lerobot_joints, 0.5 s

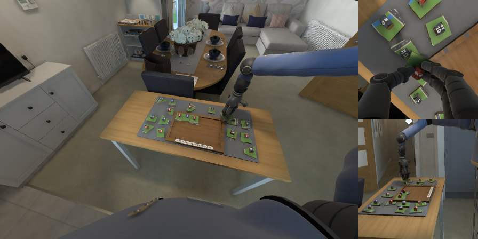R joints 103 51 -122 104 -68 4 18, 724 -384 96, -2 0 -100, -55 83 1, 16, tips 0 -21 176, 15 16 177, -15 19 178. Torso joints 767. Base. Camera 134 -9 758, 64 -1 -77, -2 -100 0
{"j1.pos": 103.2, "j2.pos": 51.2, "j3.pos": -121.6, "j4.pos": 104.2, "j5.pos": -68.4, "j6.pos": 3.6, "j7.pos": 17.7, "grip.pos": 10, "thumb_x.pos": 0.0, "thumb_y.pos": -20.8, "thumb_z.pos": 176.3, "index_x.pos": 15.2, "index_y.pos": 16.2, "index_z.pos": 177.4, "middle_x.pos": -15.2, "middle_y.pos": 18.5, "middle_z.pos": 178.2, "t1.pos": 767.3, "forward.pos": 0.0, "left.pos": 0.0, "turn_left.pos": 0.0}

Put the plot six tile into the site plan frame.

{"j1.pos": 104.9, "j2.pos": 47.5, "j3.pos": -124.2, "j4.pos": 108.6, "j5.pos": -66.3, "j6.pos": 2.6, "j7.pos": -16.0, "grip.pos": 0, "thumb_x.pos": 0.0, "thumb_y.pos": -15.0, "thumb_z.pos": 174.4, "index_x.pos": 15.2, "index_y.pos": 14.2, "index_z.pos": 176.3, "middle_x.pos": -15.2, "middle_y.pos": 11.5, "middle_z.pos": 176.2, "t1.pos": 769.1, "forward.pos": 0.0, "left.pos": 0.0, "turn_left.pos": 0.0}
